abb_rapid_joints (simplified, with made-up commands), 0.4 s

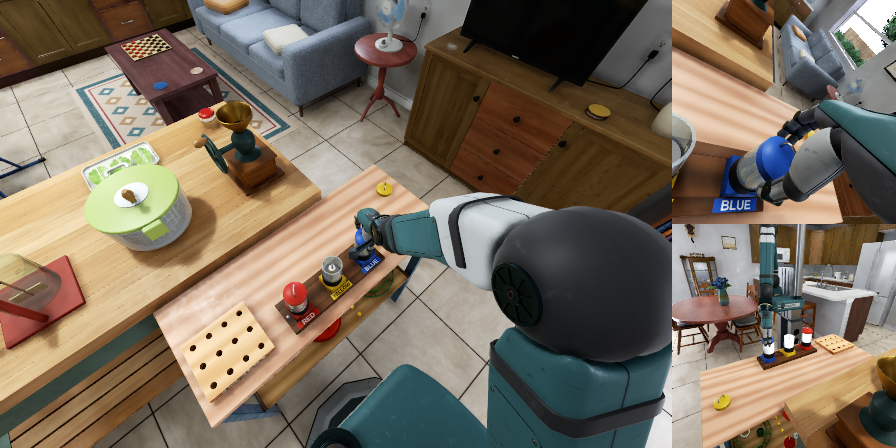R joints -62 30 120 -8 -1, 299 476 133, 2 2 -100, 46 89 3, 62, tips 15 8 125, 24 85 126, 7 85 125. Torso joints 726. Base. Head 50 57. Camera -15 227 805, 35 42 -84, 77 -64 0
MoveAbsJ [-61.8,29.9,119.5,-7.9,-1.3], v10, fine, tool0;
g_MoveTo 61.9;
Set_thumb [14.6,8.2,124.7];
Set_index [24.3,85.4,125.6];
Set_middle [6.6,84.8,125.3];
Set_torso [726.4];
Set_base [0.0,0.0,0.0];
Set_head [50.0,57.0];

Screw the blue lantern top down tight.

MoveAbsJ [-63.7,29.7,121.5,-13.0,-27.8], v60, fine, tool0;
g_MoveTo 53.1;
Set_thumb [15.5,12.2,124.7];
Set_index [24.3,81.4,125.6];
Set_middle [6.5,79.8,125.3];
